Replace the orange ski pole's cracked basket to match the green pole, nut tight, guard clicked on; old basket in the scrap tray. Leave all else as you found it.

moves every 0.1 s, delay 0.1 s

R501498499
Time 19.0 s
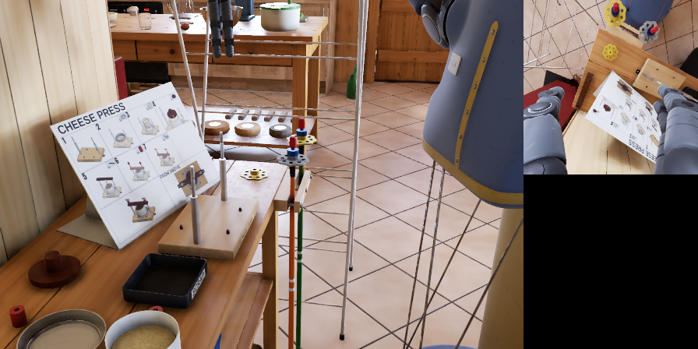C524 R467569604499600500515500401152t500408677i515590678m485590678e543464681

B500504503
B499514511
B497527522
B496540533
B495551541
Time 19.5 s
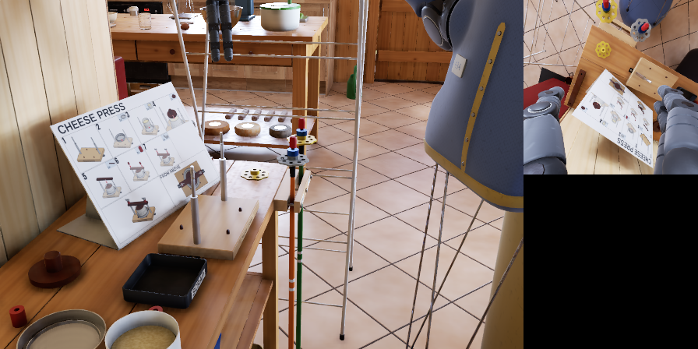C524 R466569589500600499519499402152t500408677i515590678m485590678e540464672

B494558547
B493563552
R502499502 B492565554
B493563551
B494557547
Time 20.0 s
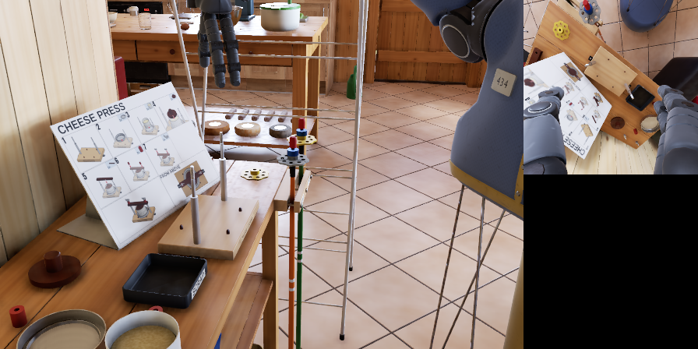C524 R470569527500600500536500407152t500408677i515590678m485590678e529464625

B495547539
B496536530
B498523519
hold
hold
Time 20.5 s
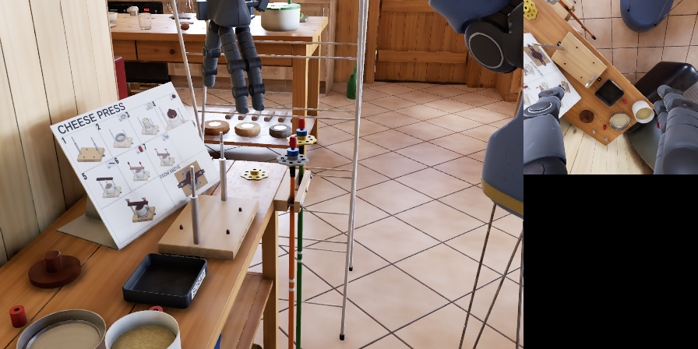C524 R478568490500600500546500411152t500408677i515590678m485590678e526464590

hold
hold
hold
R505499502500502500500t500505500i500495500m500495500
R506501510500505500500t500512500i500488500m500488500
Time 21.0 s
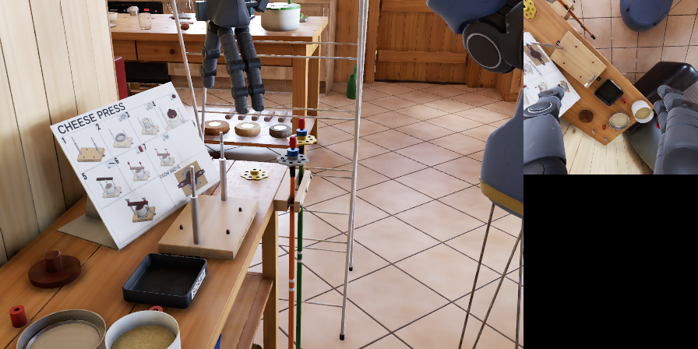C524 R478568490500600500546500411152t500408677i515590678m485590678e525464588

R508503519500508500500e508502516
R510504524500510500500t500510499i500489499m500489499e515498518
R514506531500511500500t500508499i500489499m500489499e518502527
R518508538500511500500t500507500i500489500m500489500e523501532
R520510544501511500500t500506500i500488500m500488500e523507538
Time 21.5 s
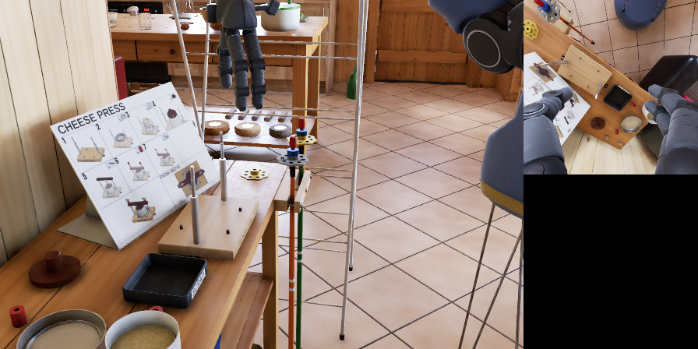C524 R483572503500600499531499405124t500425676i515572678m485572678e531464598

R520510546501511500500t500506500i500487500m500487500e520517543
R520511547501512500500t500507500i500488500m500488500
R520511546501512500500t500508500i500488500m500488500
R520512546501511500500t500509500i500488500m500488500
R520512545501511500500t500509500i500488500m500488500
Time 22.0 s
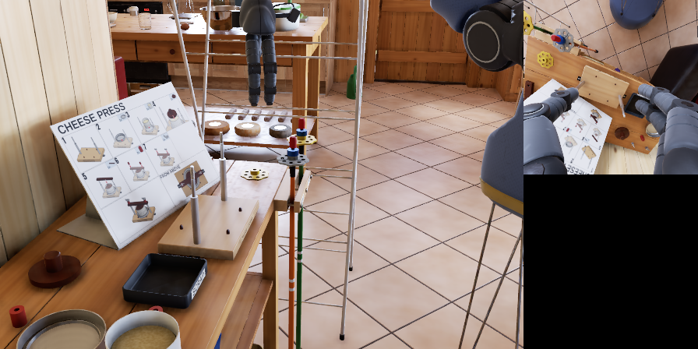C524 R492578527499600499511499401097t500435677i515554678m485554678e543473621

R518511540501510500500t500509500i500488500m500488500
R515509534501508500500t500510500i500488500m500488500
R513508530502507500500t500510500i500488500m500488500e516525526
R513509529502508499500t500511500i500488500m500488500e520516522
R514510529501508499500t500512500i500495500m500495500e525511520
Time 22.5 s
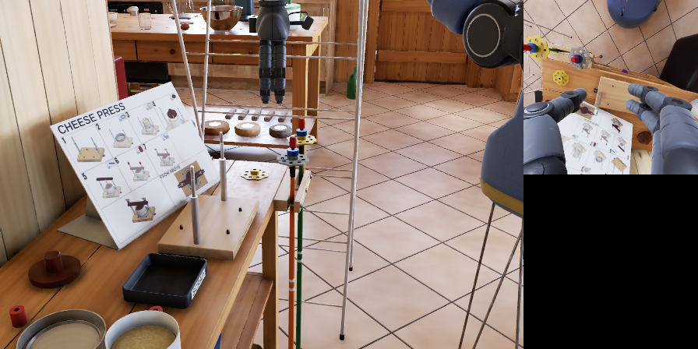C524 R500584547499600499495499400065t500449677i515537678m485537678e552491640

R514510529501507500500t500512500i500495500m500495500e527510520
R513512529501507500500t500512500i500496500m500496500e529504517
R513514529501508500500t500512500e533493512
R513516529501508500500t500504499i500496499m500496499e538483507
R514523531501509500500t500503500i500499500m500499500e541472501
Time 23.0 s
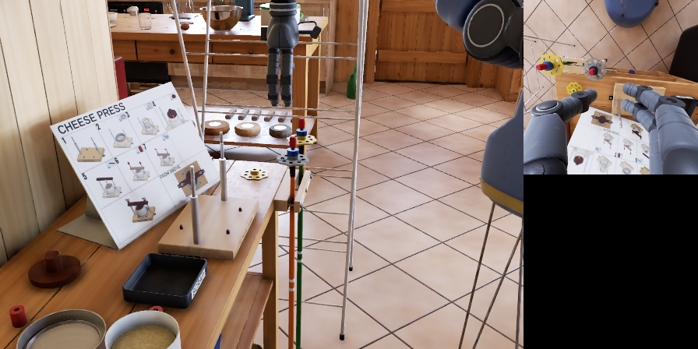C524 R506592562500600499481499402040t500467677i515529678m485529678e567493649

R514530531501510500500t500504499i500497499m500497499e537468496
R512533525501511501500t500511498i500493499m500493499e524483499
R508531516500510501500t500501500i500499500m500499500e509504505
R504527508500507500500t500499501i500502501m500502501
R502521503500504500500
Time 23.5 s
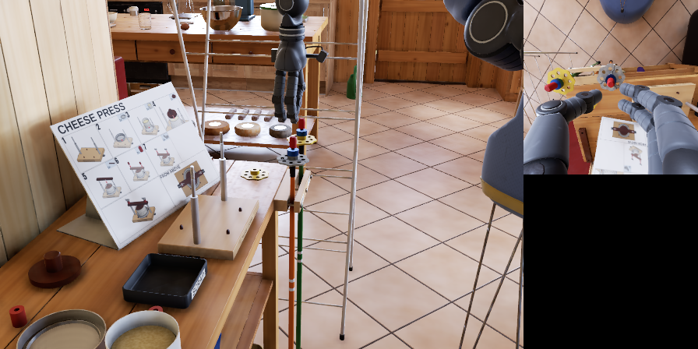C524 R511608575500600500464500407029t500473676i515524677m485524677e581484649

R502514500
R503508499
R502504499i500501500m500501500
R501502499
hold
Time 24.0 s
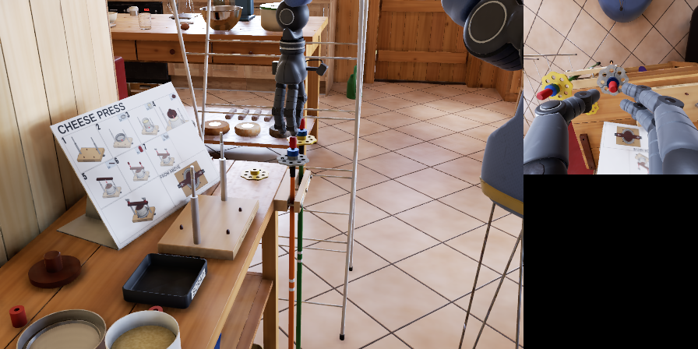C524 R511614575500600500462500408035t500470677i515528678m485528678e578488651

hold
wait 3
R502498499
R502497498
hold
hold
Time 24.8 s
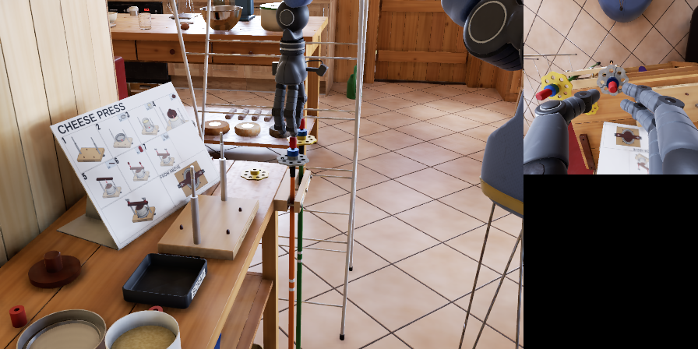C524 R511614575500600500462500407036t500470677i515528678m485528678e578488651

hold
R504503498t500505500i500495500m500495500
R505508497t500505499i500496499m500496499
R504512497t500503500i500497500m500497500
R502514499t500505499i500496499m500496499
R502513499t500511497i500492498m500492498
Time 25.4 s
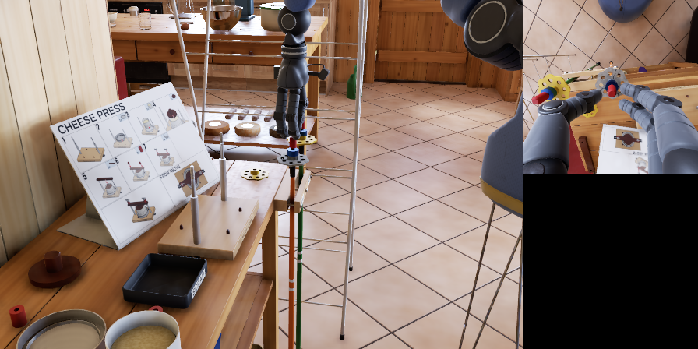C524 R512617574500600500462500408028t500474676i515525678m485525678e576490651

R502510499t500503500i500498500m500498500
R502507499t500497501i500501501m500501501
R501505499
R501502499
hold
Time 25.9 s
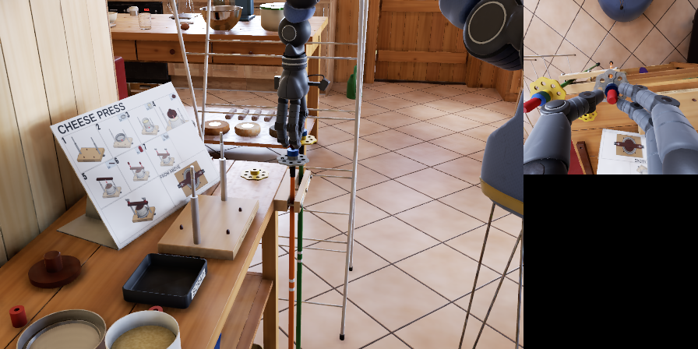C524 R512623574500600500462500408023t500477676i515522678m485522678e574493652

Ri500501500m500501500
Rt500505500i500495500m500495500
hold
Rt500505500
Rt500505500i500495500m500495500
Rt500505500i500495500m500495500
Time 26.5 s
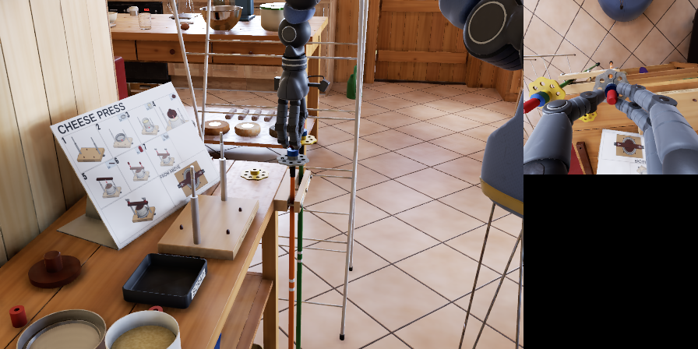C524 R512624574500600500462500408016t500480676i515518678m485518678e574493652

Rt500505500i500495500m500495500
Rt500501500i500495500m500495500
Rt500499500i500495500m500499500
Ri500495500
Ri500495500
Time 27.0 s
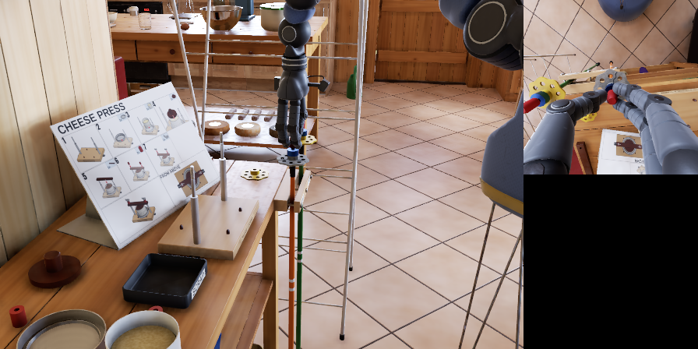C524 R512624574500600500462500408008t500483677i515512678m485514679e574493652

Rt500507497i500497498m500494498
Rt500512495i500494496m500490496
Rt500513495i500493496m500489496
Rt500513495i500493497m500489496
Ri500495498m500489496
